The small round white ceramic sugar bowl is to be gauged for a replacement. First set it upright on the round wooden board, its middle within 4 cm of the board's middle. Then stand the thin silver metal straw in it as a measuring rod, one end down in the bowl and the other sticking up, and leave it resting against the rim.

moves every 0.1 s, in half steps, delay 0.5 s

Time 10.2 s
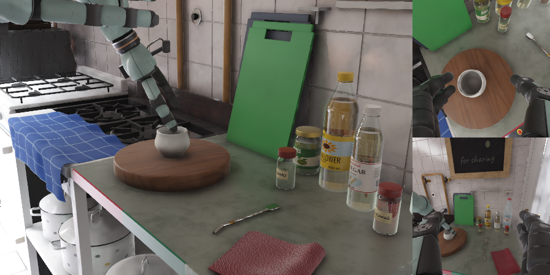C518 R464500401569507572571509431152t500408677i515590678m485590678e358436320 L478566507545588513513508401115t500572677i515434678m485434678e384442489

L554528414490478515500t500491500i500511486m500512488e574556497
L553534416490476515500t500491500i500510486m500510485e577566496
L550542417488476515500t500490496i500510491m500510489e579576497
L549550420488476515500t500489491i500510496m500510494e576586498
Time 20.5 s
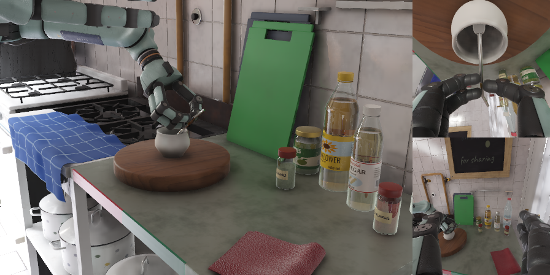C518 R464500401569507572571509431152t500408677i515590678m485590678e357436320 L488573508551571451569500572002t500514659i515490660m485490660e365515553

hold
L494492504t500502500i500498500m500498500
L484478513t500505500i500495500m500495500
L477466521t500509501i500492500m500492500
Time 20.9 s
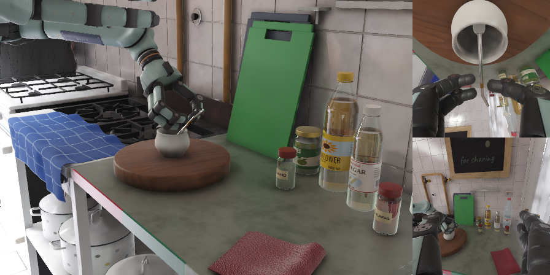C518 R464500401569507572571509431152t500408677i515590678m485590678e357436320 L488573508551571451569500572020t500523659i515479660m485480660e365515553

L473458524t500511502i500490500m500489500
L470450527t500511504i500489504m500488504
L468438531t500511508i500488509m500488509e464474499
L468430531t500510512i500489513m500490513e467474497
L469430529t500508511i500491512m500491512e472488500
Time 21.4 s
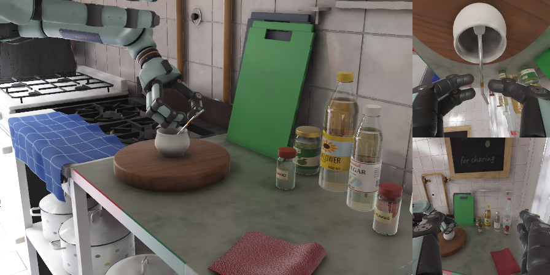C518 R464500401569507572572509431152t500408677i515590678m485590678e358436320 L486570510551571451569500572028t500526659i515476660m485476660e362513554

L473438526t500504508i500495508e476498501
L479454520t500503504e484506502
L489472513e493508501
L496488505t500500499
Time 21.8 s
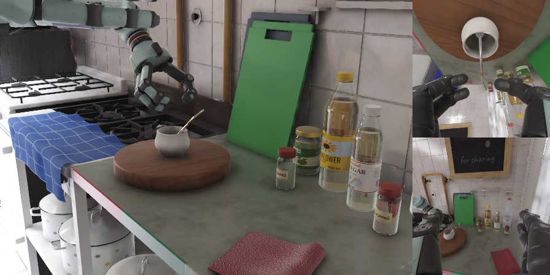C518 R464500401569507572572509431152t500408677i515590678m485590678e358436320 L480558516551571452569500573056t500540665i515462667m485461667e354507553

Lt500499499
Lt500500499
hold
Lt500501500
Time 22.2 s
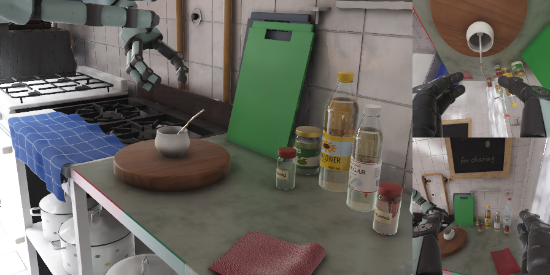C518 R464500401569507572572509431152t500408677i515590678m485590678e358436320 L474546521551571452569500573070t500547676i515454677m485454676e351507554

hold
hold
hold
hold
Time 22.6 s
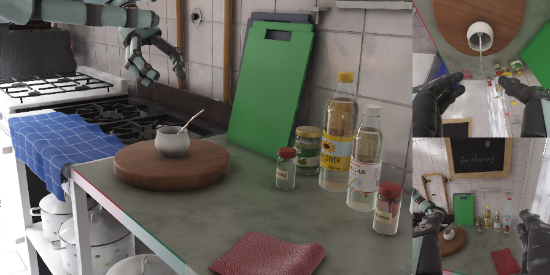C518 R464500401569507572571509431152t500408677i515590678m485590678e357436320 L474545522551571451569500572069t500546675i515454677m485454676e351507554

hold
hold
hold
hold
